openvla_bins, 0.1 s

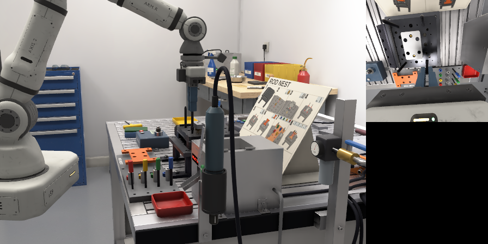R 28 -45 1121, 0 98 21, 25 20 -95, 7. Camera 1190, -1 -98 -21

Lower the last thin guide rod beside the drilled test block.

128 130 129 128 128 128 0
